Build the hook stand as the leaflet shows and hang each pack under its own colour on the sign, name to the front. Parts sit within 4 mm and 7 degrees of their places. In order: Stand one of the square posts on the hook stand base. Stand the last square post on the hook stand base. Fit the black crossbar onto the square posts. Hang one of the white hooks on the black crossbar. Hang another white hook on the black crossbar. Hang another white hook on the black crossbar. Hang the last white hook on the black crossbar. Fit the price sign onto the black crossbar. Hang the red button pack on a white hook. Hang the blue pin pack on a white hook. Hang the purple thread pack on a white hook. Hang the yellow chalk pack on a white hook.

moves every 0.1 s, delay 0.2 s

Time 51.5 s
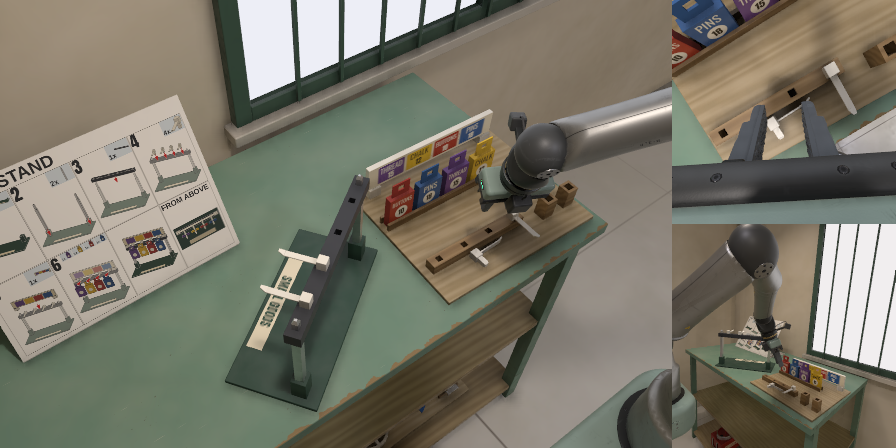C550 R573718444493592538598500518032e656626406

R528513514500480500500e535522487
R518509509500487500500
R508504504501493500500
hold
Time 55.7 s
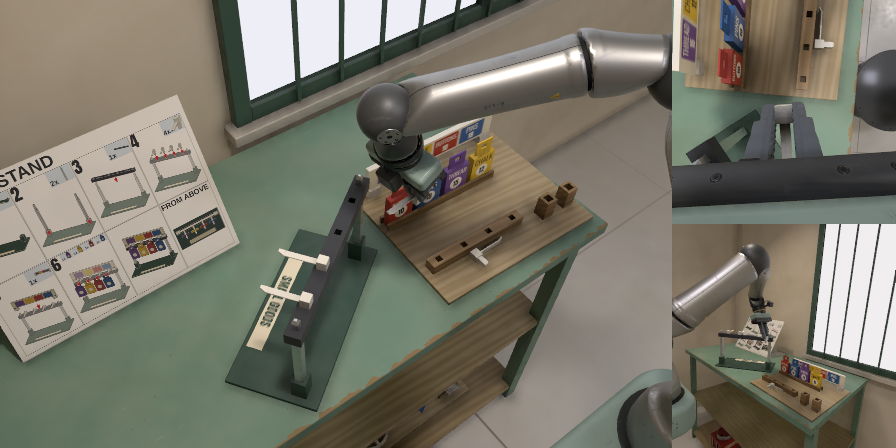C550 R532694429530592525564500423015e602620408

R469486483500527500500
R470489484500526500500
R471491484500526500500
R473495484500526500500
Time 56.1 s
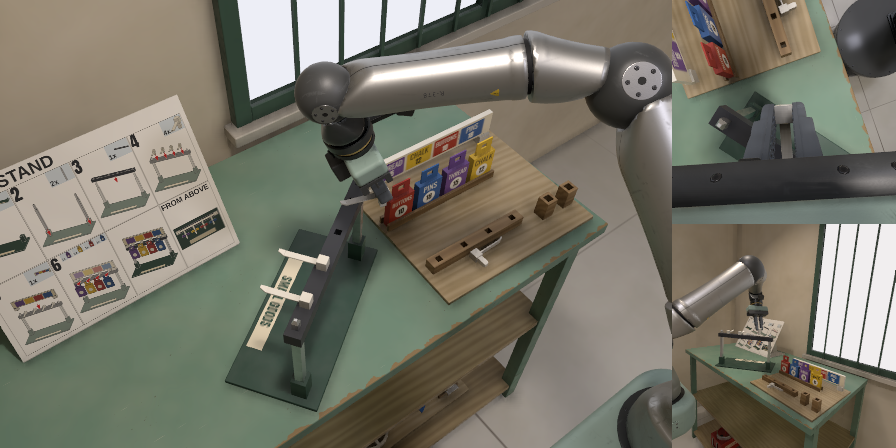C550 R518686421537592510527500404015e585624405

R476500487501525500500
R481506489500524499500
R488510493500519500500
R494511497500512500500
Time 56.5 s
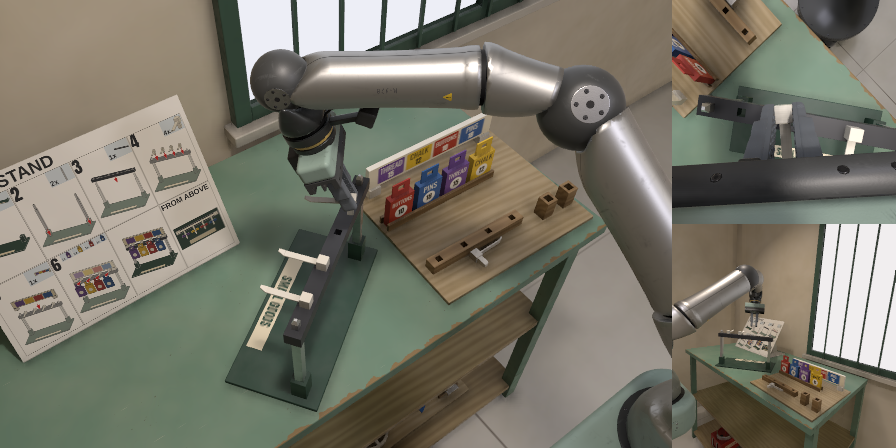C550 R505684415539592495487500401015e572629402

R498506499
R499502500500501500500
hold
hold
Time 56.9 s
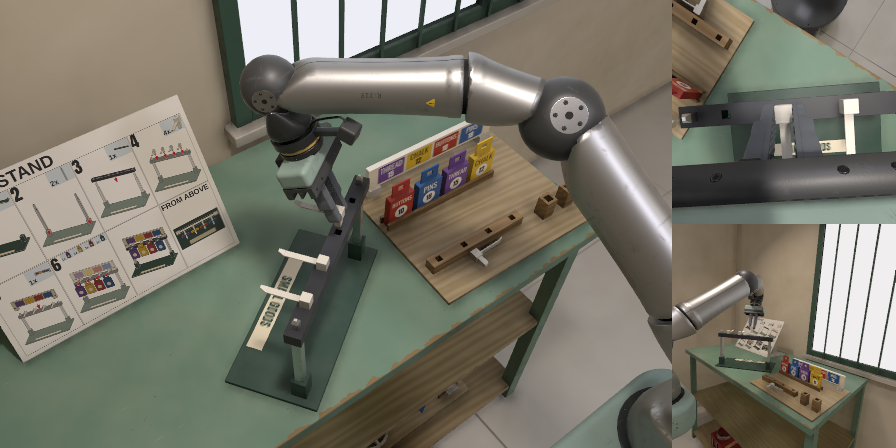C550 R502688413537592487467500405015e569633402

R500505500500500501500
R501510499
R501510500
R500507500
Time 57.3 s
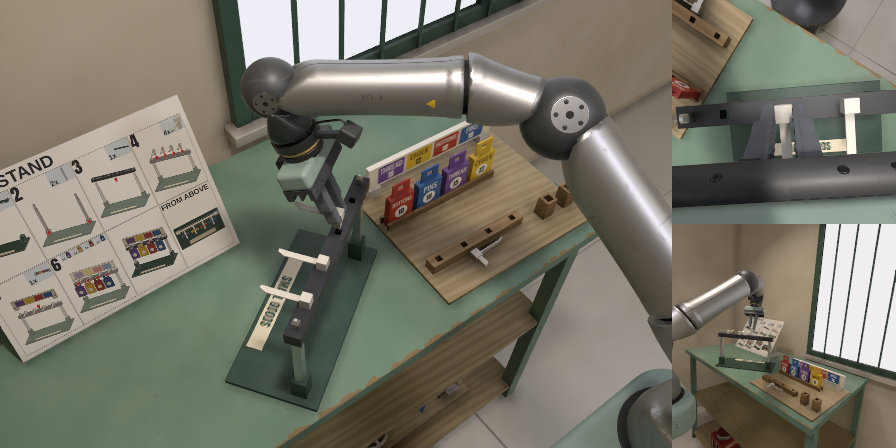C550 R502689413537592487467500406015e569633402

R500506500
R500507500
R500508501
R500509500
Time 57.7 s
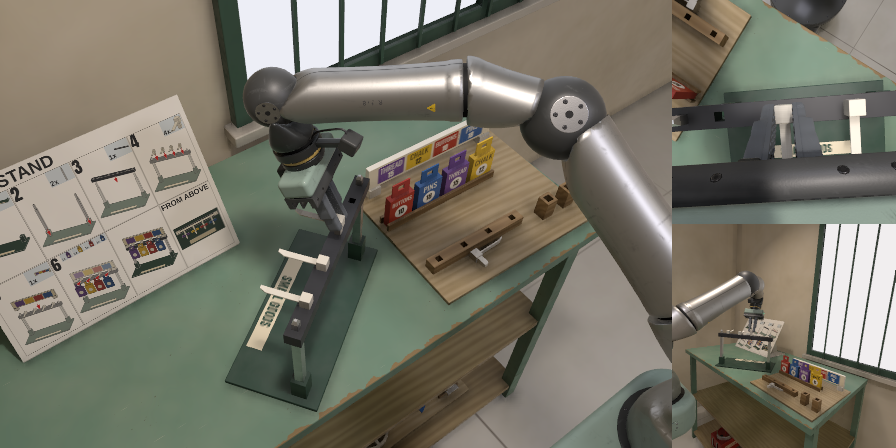C550 R502693412537592487467500406015e569634403

R500508500
R500506500
R500504500
hold
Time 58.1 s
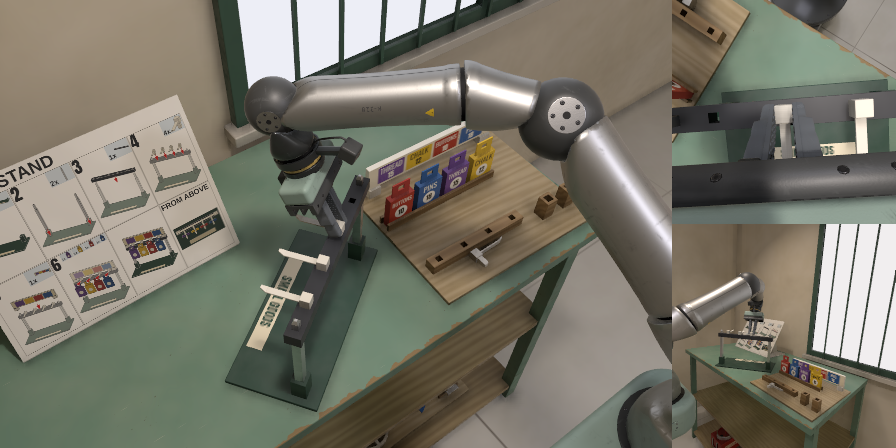C550 R502696413537592487467500406015e569635404

hold
R500500500
hold
hold
hold
R500500500500500500513
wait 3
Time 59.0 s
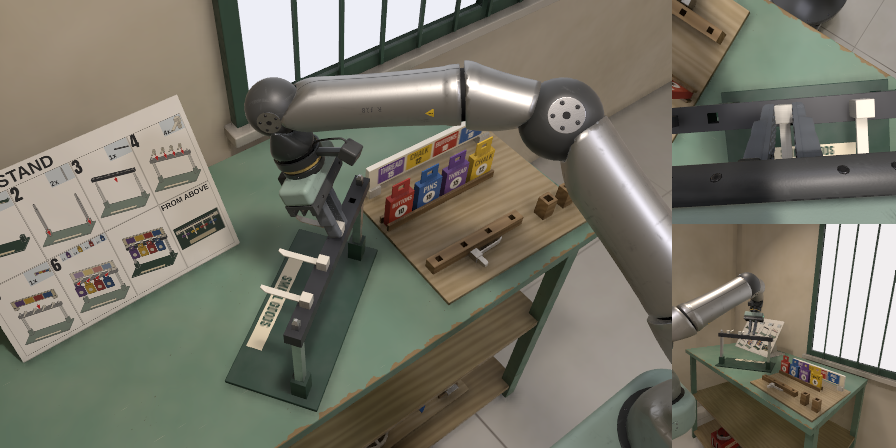C550 R502697413537592487467500406015e569635404

hold
hold
R496490501
R493480503
R498478504501501501500
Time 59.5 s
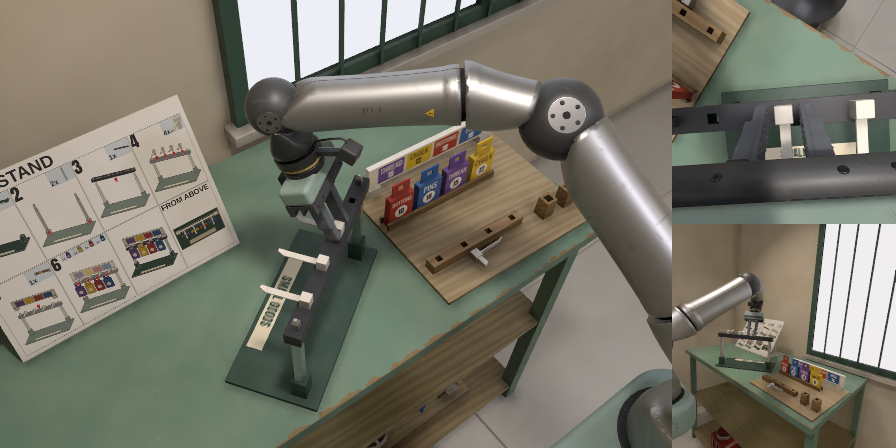C550 R502696413537592487467500406028e569635404

R507482506502503503500
R522490508504506505500
R536500510505508506500
R544508510505508507500
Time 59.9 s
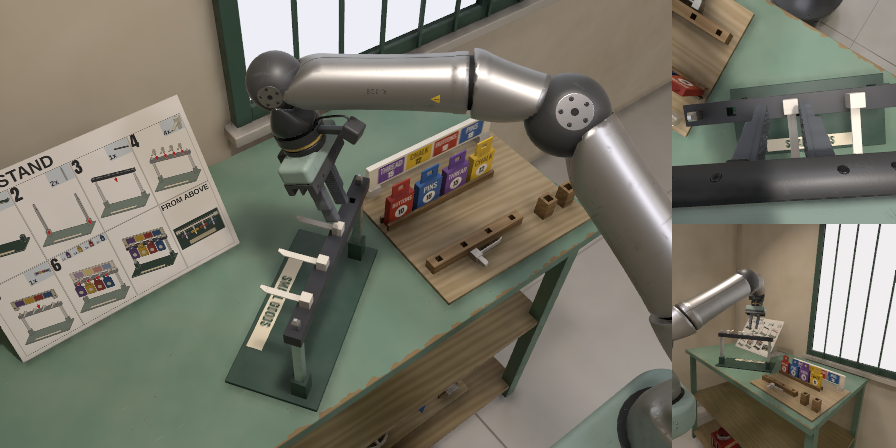C550 R503688415533594488464501407028e570632403

R545512509505508508500
R545514508505509508500
R545515508505509507500
R545517509506508507500
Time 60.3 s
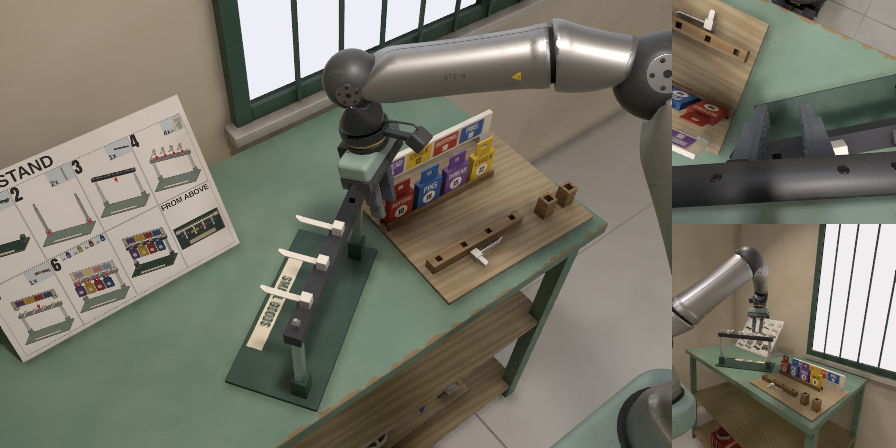C550 R522692419521598493452504412028e593619404

R545518509506508507500e545481484
R545519508505508507500
R543521508505508508500
R541524508506509508500
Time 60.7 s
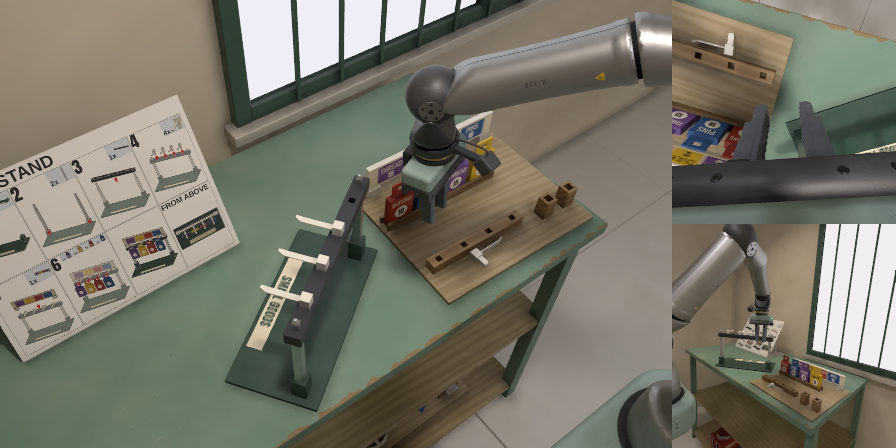C550 R542699423509600500440505420028e614609398

R540526508506510508500
R536530507506509508500
R533534506506509508500
R525538506506510508500
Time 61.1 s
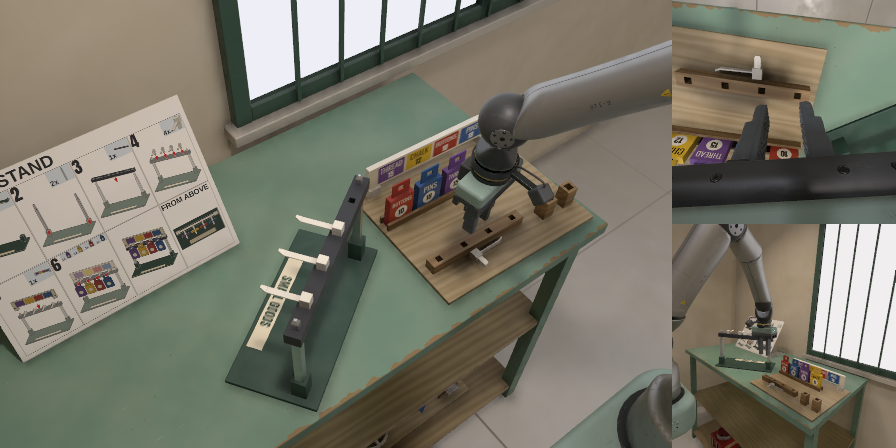C550 R561711426497600508429504430028e628603389

R517538505506509507500
R509530503504506505500
R503520501503503504500
R501510500
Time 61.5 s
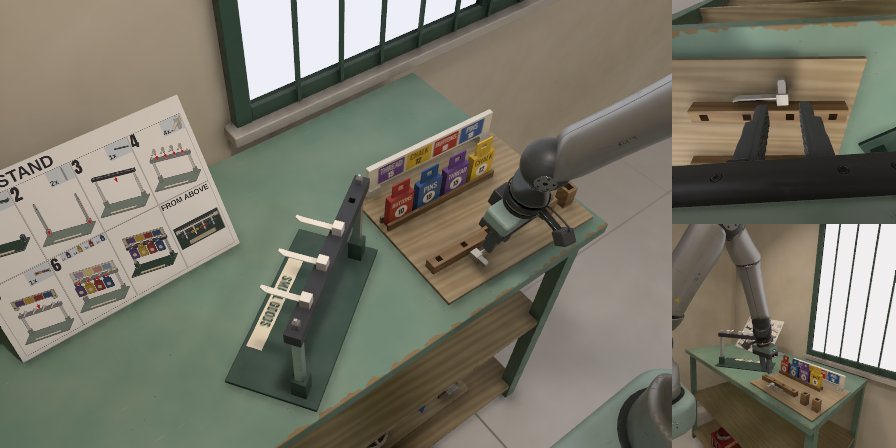C550 R571727429488598518420501440028e630602387

hold
R500500500500501500500
hold
R500500500
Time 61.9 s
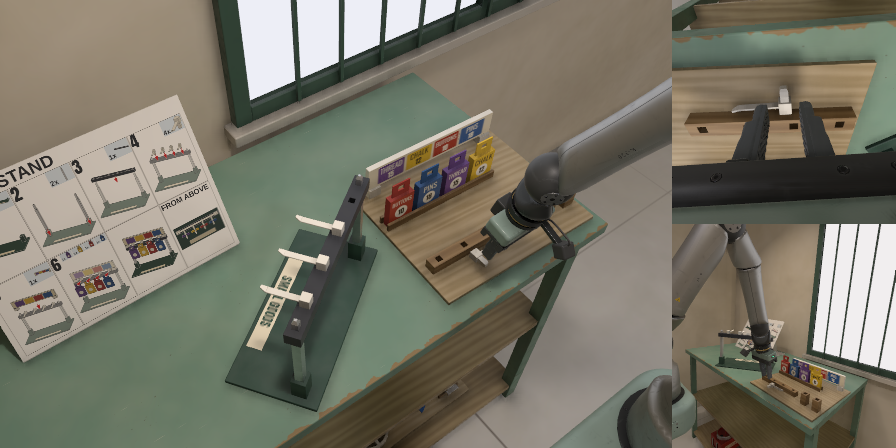C550 R571731429486597520419500442028e627602389

R500502501
R498511503
R497521505499500499500
R496525505
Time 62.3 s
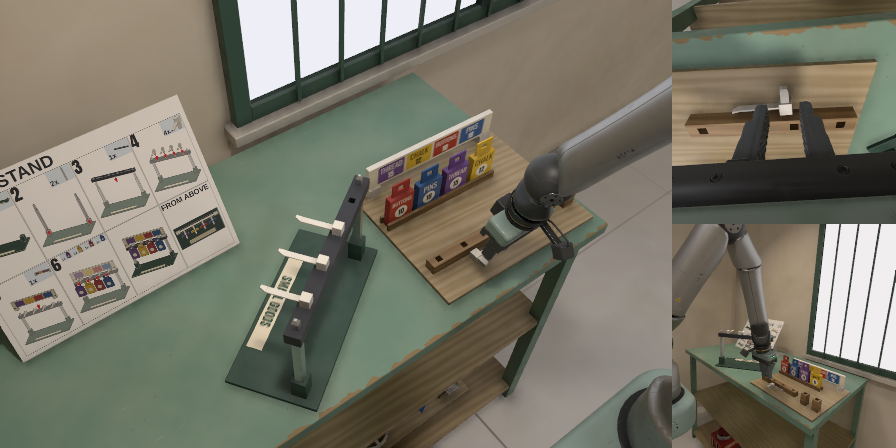C550 R571732429486597520418500442028e626603389

R496524505
R497519503
R499513502
R500506502
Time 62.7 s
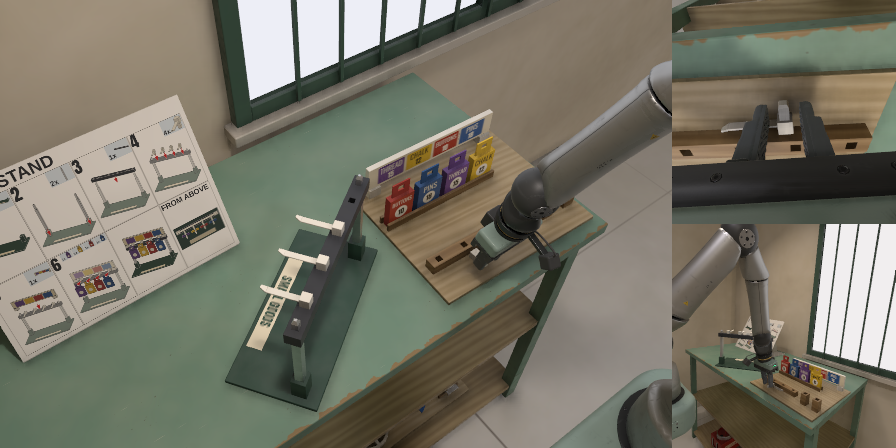C550 R569743431487597519418500442028e620608397

R500501501
hold
R499500500500500500472
hold
R500500500
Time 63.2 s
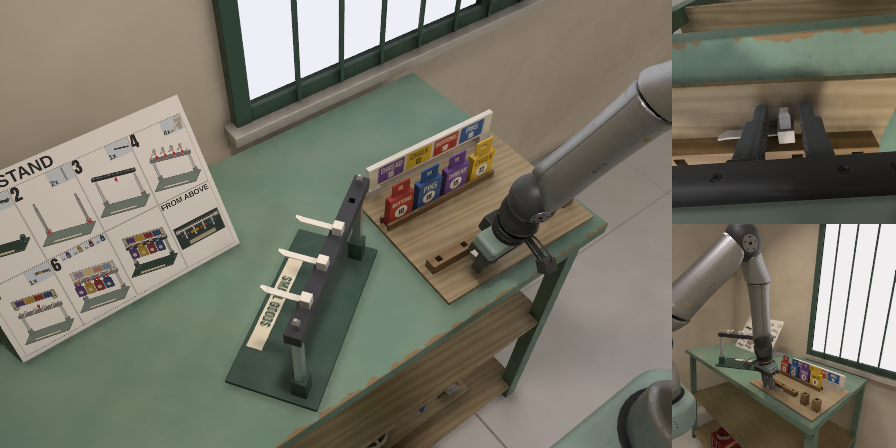C550 R569745432487597519418500442028e617610399

hold
hold
hold
R500488500
R499478499500499500500
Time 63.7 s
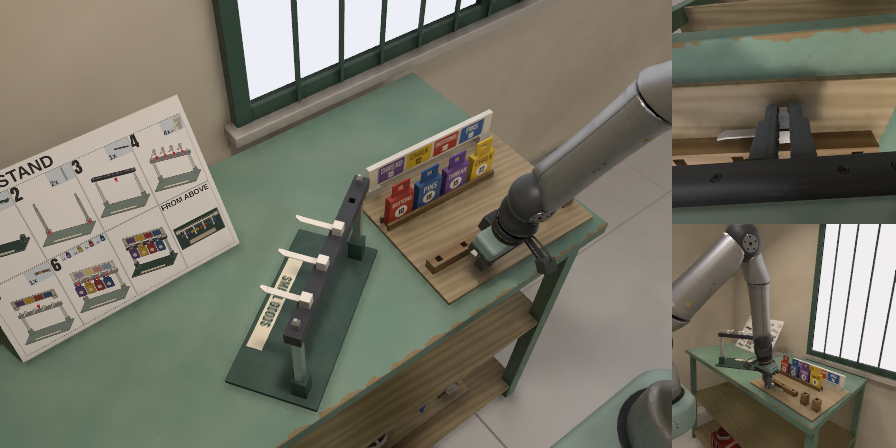C550 R569745432487597519418500442009e617610400

R497478498500495500500
R492483498500490500500
R487487496500483500500
R483491494500477500500
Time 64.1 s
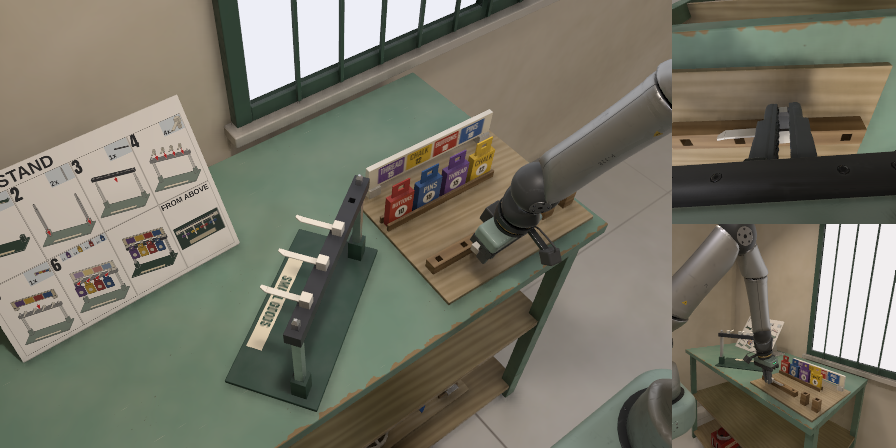C550 R568738431486597519420500439009e622607396

R480494493500475500500
R480496492499474500500
R480497493500474500500
R480497493500474501500
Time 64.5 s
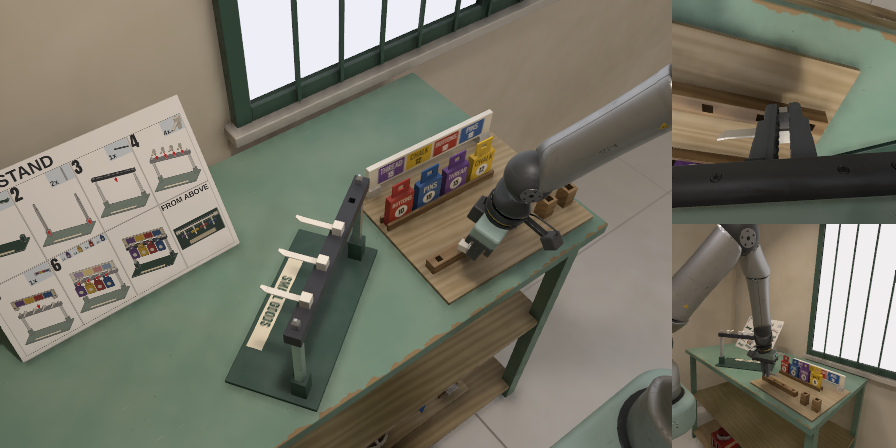C550 R561733429481597514444501417009e629609398

R480497492500474500500
R482498492500474500500
R481499493500474500500
R482500493499474500500
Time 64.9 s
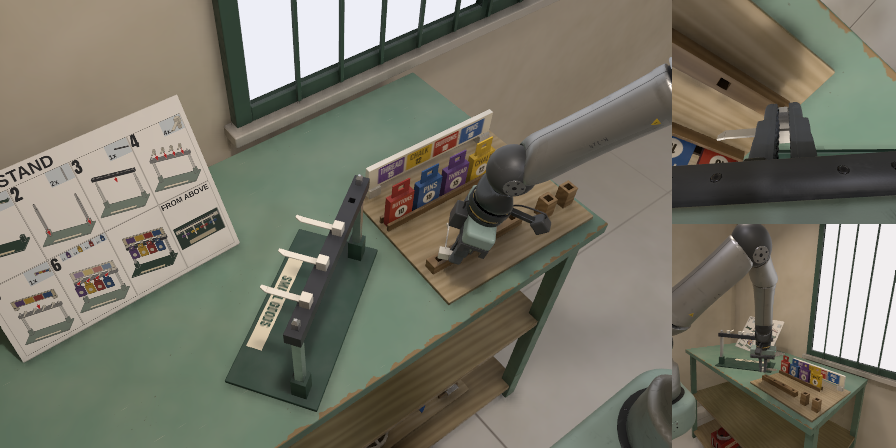C550 R552732425478597505481501402009e633617406

R483501493499474500500
R485502494500474500500
R486503494500474500500
R487505494500474500500
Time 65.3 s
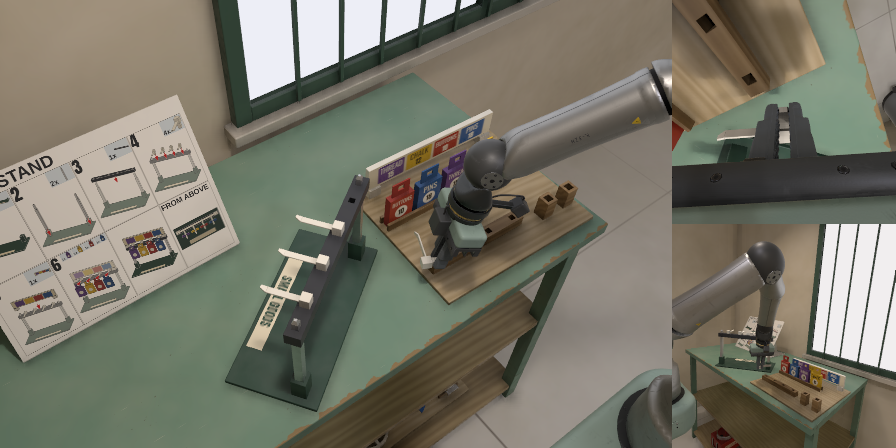C550 R544732422478597495522500402009e634628415

R489506495500474500500
R490508495500474500500
R492510496500474500500
R494511497501474500500
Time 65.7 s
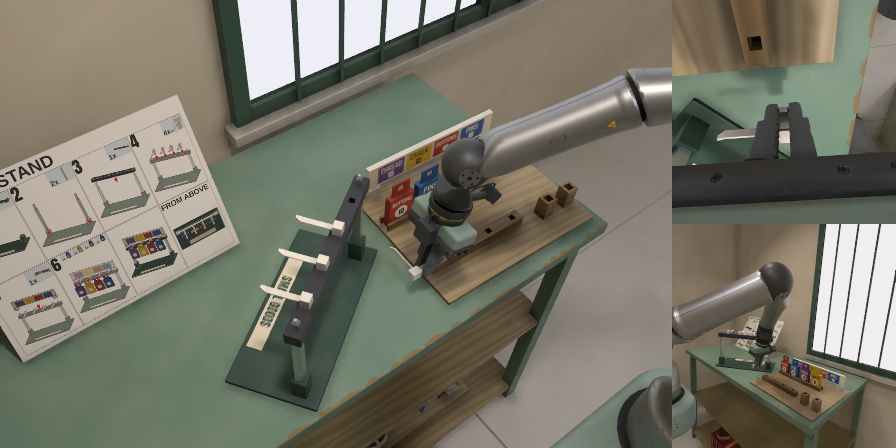C550 R539734420482597486559500419009e631638422

R496513497501475500500
R497514497500476500500
R499512499500482500500
R500508500500489500500e497513505
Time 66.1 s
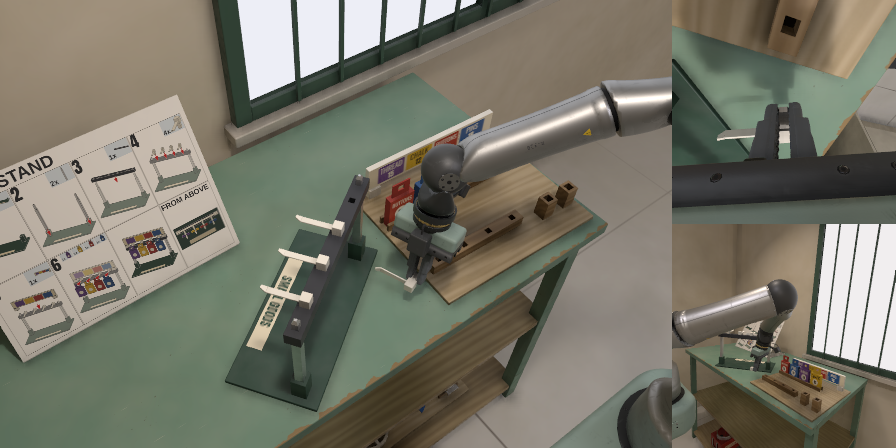C550 R536739418488597481586500448009e626647427

R500504500500494500500
hold
hold
hold
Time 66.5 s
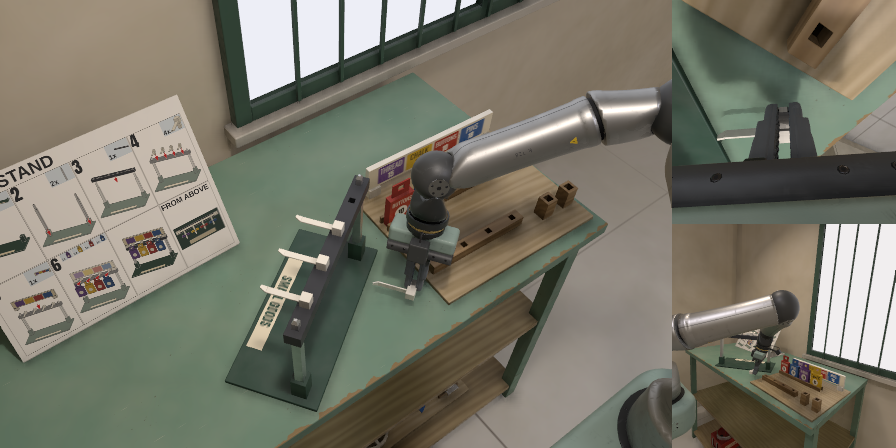C550 R535743418492597479594500467009e624653429

R500504500499500500500
R500508500498500501500
R500509500498500501500
R500508500
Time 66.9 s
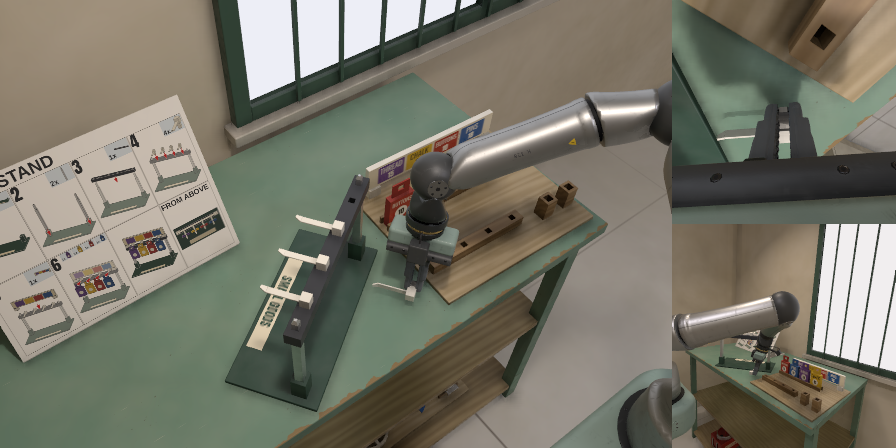C550 R535744418492597478594500467009e624654429

R500507500499500500500
R500506500
hold
hold
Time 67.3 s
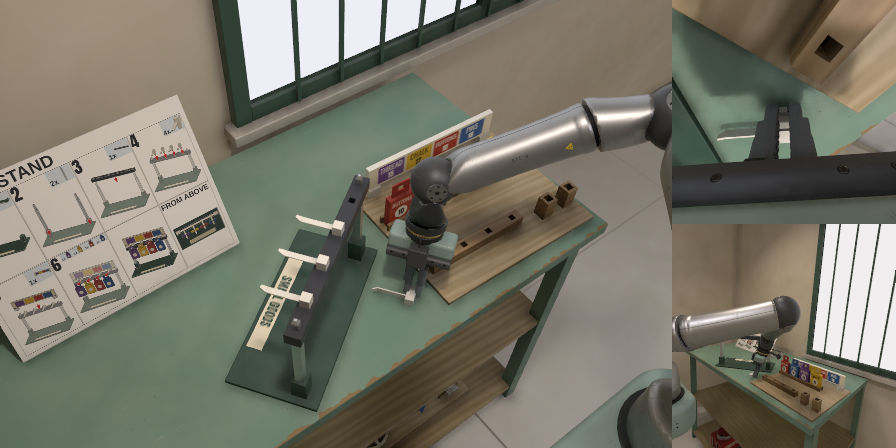C550 R535747418492597476594500467009e624657430

R500501500500500500517
hold
hold
R499501500
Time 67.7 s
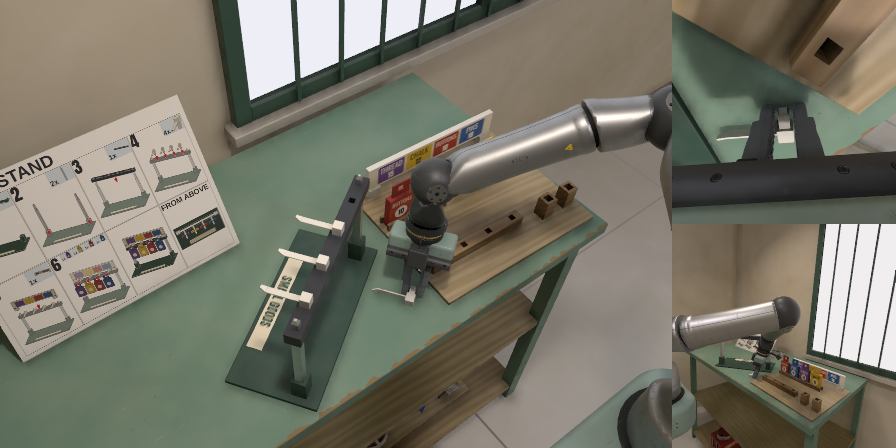C550 R536748418492597476594500467026e624657430

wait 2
R500491502
R501482504501500500500
R501482501506500498500
R499487496512500495500
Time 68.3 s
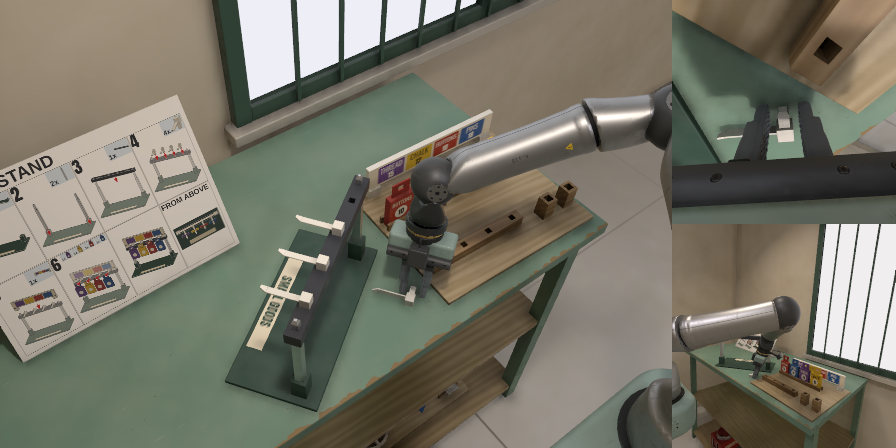C550 R535746418492597476594500467026e625656430

R497492492519500493500
R496495489524500492503
R496497486526500491500e452463476
R495497486527500490500e446472475
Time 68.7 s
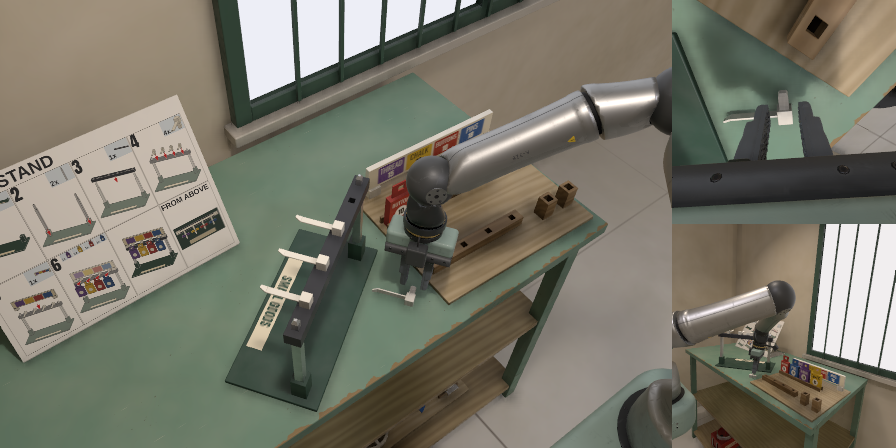C550 R535740417498600494594500467026e618644426

R495497486528500490500e441480474
R494497485527500491500e440489473
R495497485526500491500e442498473
R496497486524500492500
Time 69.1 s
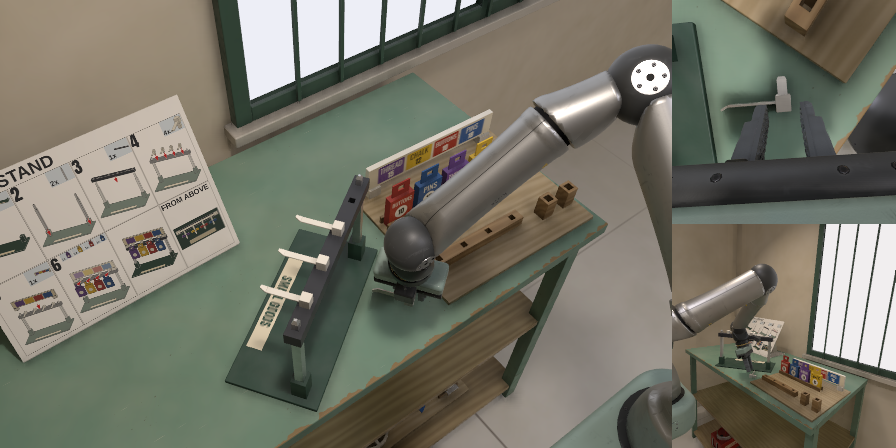C550 R533739411512593534594500467029e595631415

R496497489518500494500
R497498493511500496500
R499499497506500498500
R500500499502500499500
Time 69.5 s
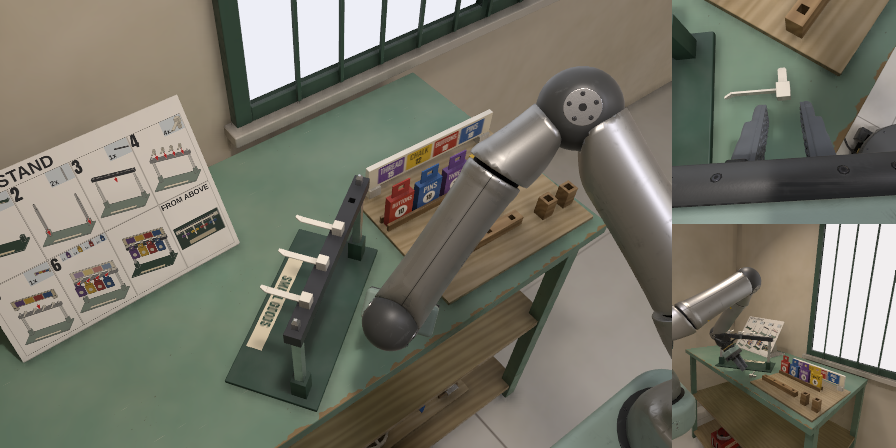C550 R531737405522574564594501467029e573631404

hold
hold
R502507506
R504514513
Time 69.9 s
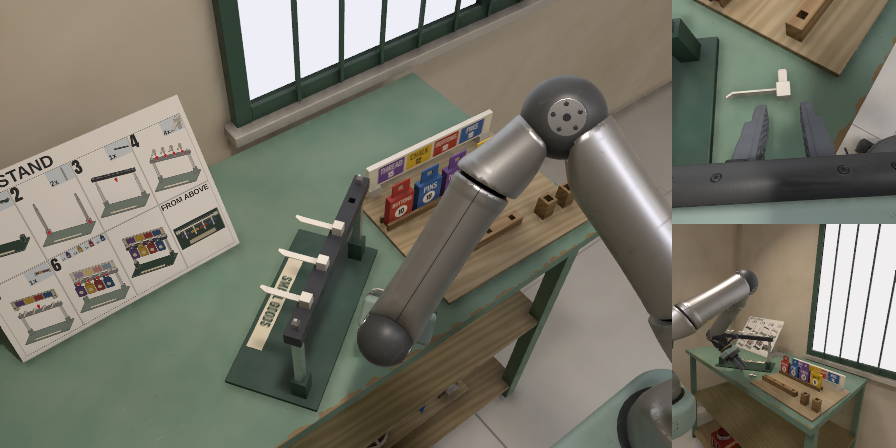C550 R531737404523570568594501467029e569632402

R505516515
R505514514
R504511511
R502508508
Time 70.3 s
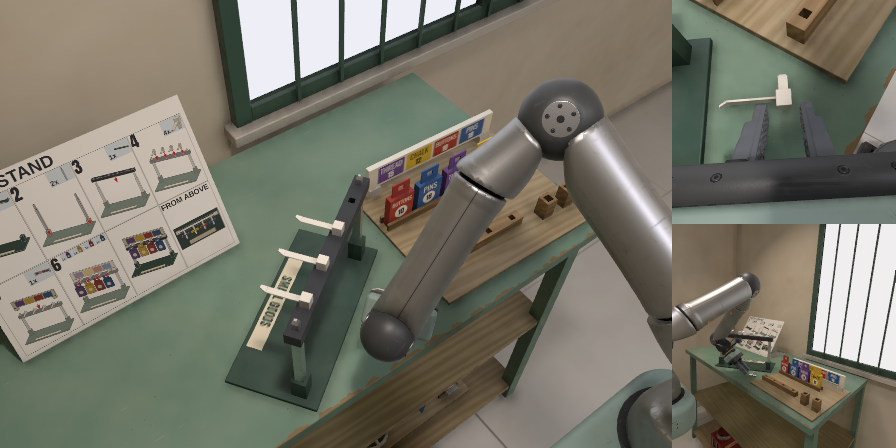C550 R532743409523570567594500467029e569635404

R501504504
hold
R500500500
R500500500500500499471
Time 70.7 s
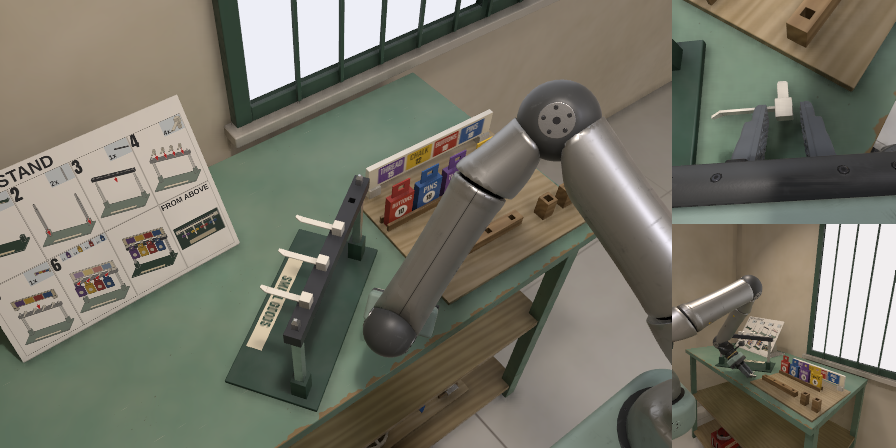C550 R533746412523570567594500467029e570637406

hold
hold
hold
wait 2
R501489500e508493502
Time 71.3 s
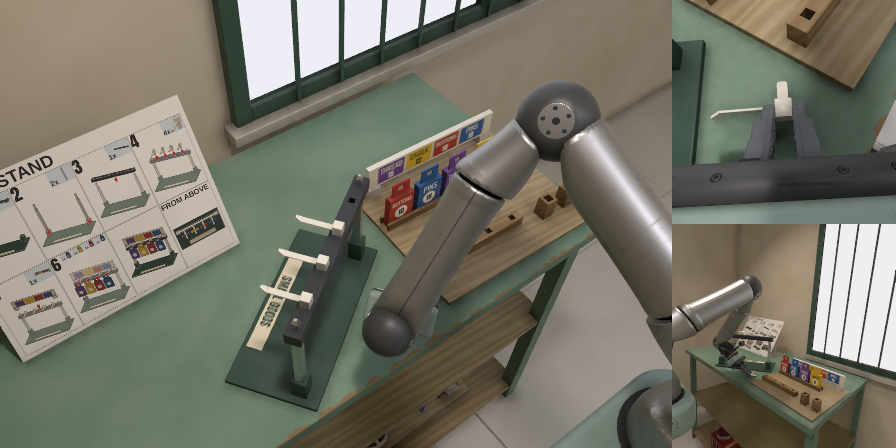C550 R533746412524570567594500467015e570637406

R501476501497500501500
R505465505491500503500
R509459510486500505500
R512456512482500506500e566462498
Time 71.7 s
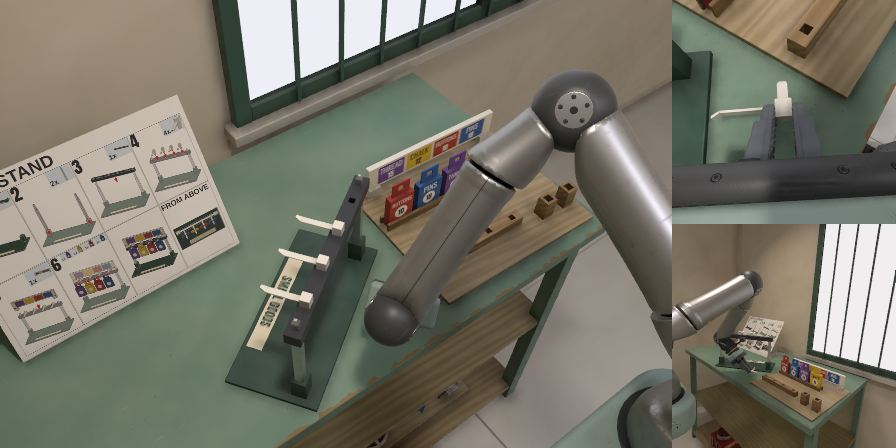C550 R534739413523573565594500467015e573633406

R512455513479500507500e570470497
R511455514477500507500e568479497
R509455514477500508500e561492501
R502456514476501508500
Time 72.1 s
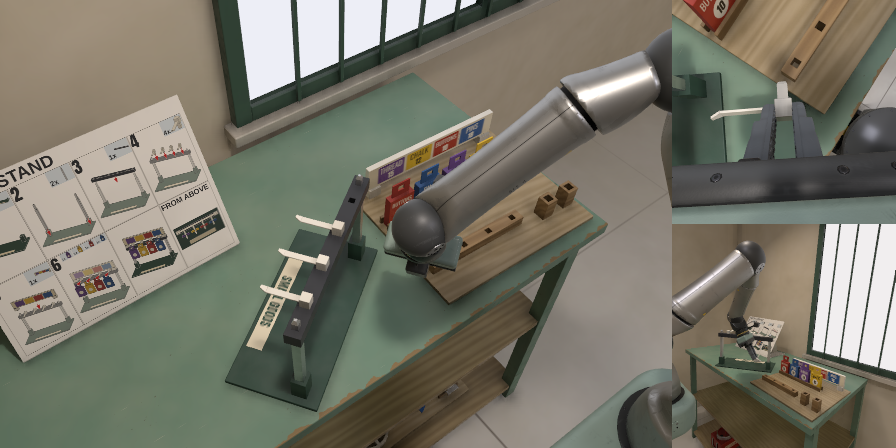C550 R539719418515590541595499467015e601617405

R495457514475501508500
R484460513474500509500
R476463511475500509500
R467467510475500508500
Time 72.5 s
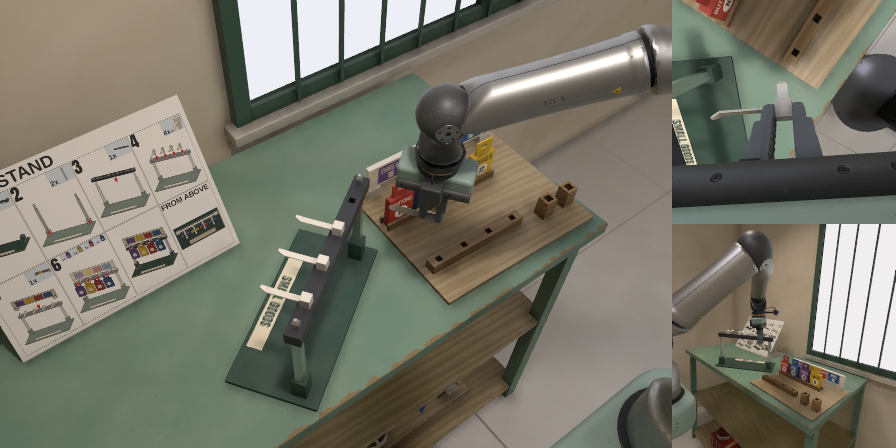C550 R538699424502600506594500467015e623617407

R459470509475500508500
R456477508475500508500
R457484506475500508500
R464497504476500508500
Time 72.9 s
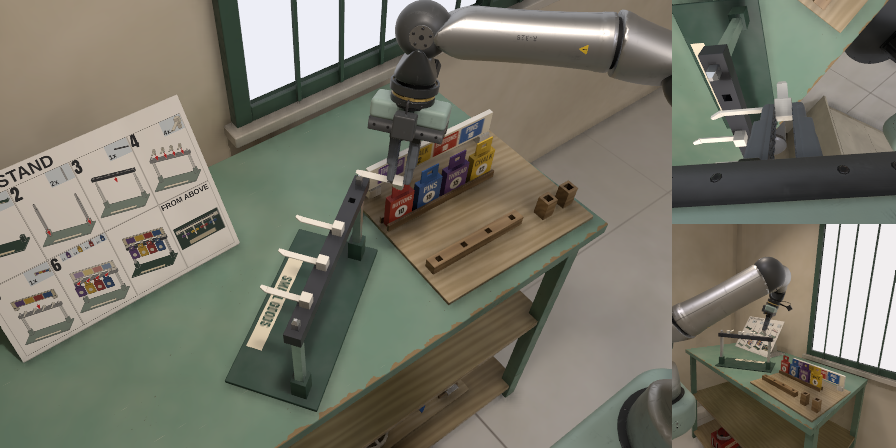C550 R523684428489594468595500467015e618631418

R472508502477500508500e474548517
R483514500482500506500e485546515
R493516499489500504500e495533511
R498510499495500502500e500515505
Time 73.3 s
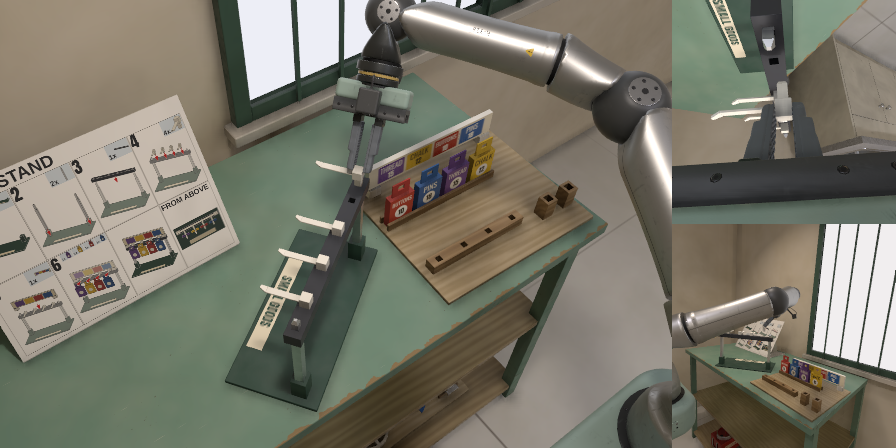C550 R509683430479576438595500468015e603649426

hold
hold
hold
R500505500
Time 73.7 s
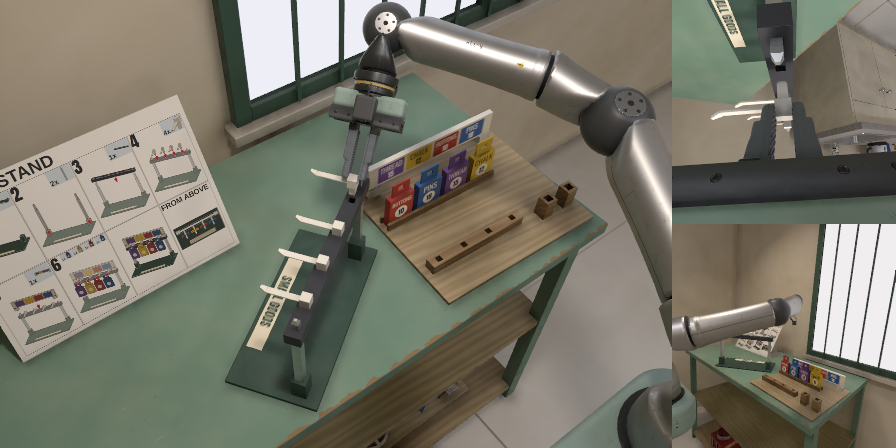C550 R508686430477571433595500468015e601657429

R499510500500501499500
R499510500
R500507500
R501506500
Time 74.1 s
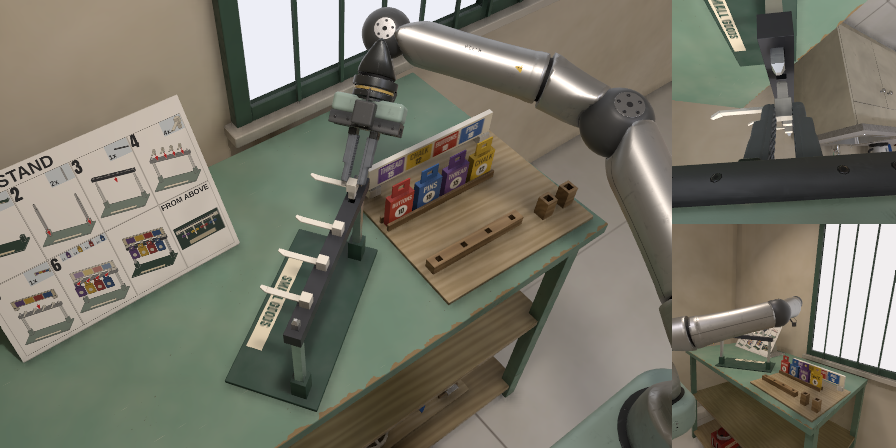C550 R508689430477571433594499467015e602658429

R500507500
R500508500
R500509500
R500509500
